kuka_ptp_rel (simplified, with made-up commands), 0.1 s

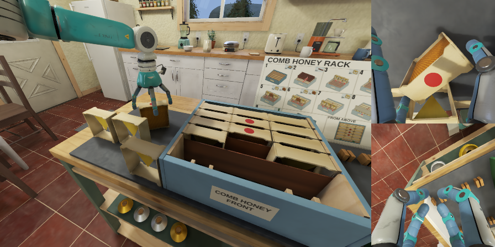R joints 53 100 -69 129 87 -68 22, 317 -424 213, 2 -2 -100, 92 38 1, 22, tips 0 -18 123, 18 0 123, 0 18 123, -18 0 123. L joints 55 56 -61 74 -102 79 -16, 520 384 119, -1 0 -100, 72 -69 0, 121, tips 0 68 123, 93 0 111, 0 -67 123, -95 0 110. Torso joints 528. Base. Head 28 34. Camera 154 42 360, 73 39 -56, 48 -88 0

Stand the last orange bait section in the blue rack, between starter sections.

R: GRIP(22.1)
L: PTP_REL {A1 0.56, A2 0.57, A3 0.28, A4 0.44, A5 0.48, A6 0.80, A7 0.01}
L: GRIP(121.1)
